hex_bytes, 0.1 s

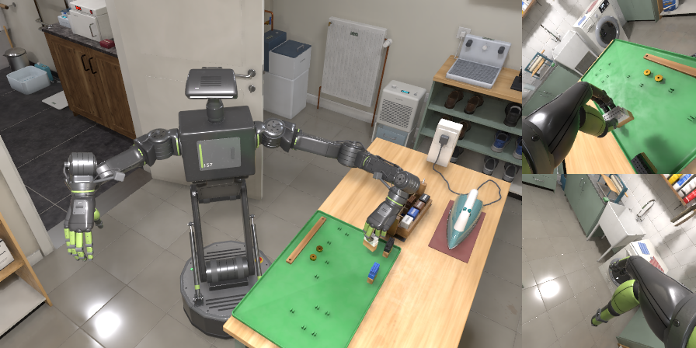R -474 907 788, 0 100 0, 1 0 -100, 96, tips 15 -12 123, 21 106 124, 4 106 125, -13 107 122, -28 104 102. L 395 1091 978, 0 100 0, 78 0 63, 16, tips 15 -31 124, 24 -62 126, 6 -62 125, -10 -42 56, -22 -42 51. Base. Camera 1256, 0 64 77, 100 0 0

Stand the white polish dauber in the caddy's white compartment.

7FD7EF7F980080080000080080080080080080080080080080080080080080080080D8077F9800800800FC980080080080080080080080080080080080080080080078E7B7896
